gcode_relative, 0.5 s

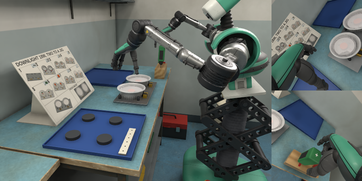R 445 -273 1004, 1 0 -100, 100 1 1, 55, tips 15 -1 124, 15 94 125, 7 44 74, -10 40 66, -22 39 59. L 533 300 981, -1 0 -100, -87 50 1, 96, tips 15 12 123, 21 -106 124, 4 -106 125, -12 -107 122, -28 -103 103. Base. Camera 279 1169 1229, 22 -91 -36, -97 -24 0

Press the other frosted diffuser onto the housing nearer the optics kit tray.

T1 G91 G1 X-0.8 Y-0.6 Z7.3 A0.0 B0.0 C0.0 S55.9
T1 M100 (thumb) 0.0 -2.5 0.0
T1 M100 (index) 0.0 3.0 0.0
T2 G91 G1 X0.0 Y0.0 Z0.0 A0.0 B0.0 C0.0 S95.4
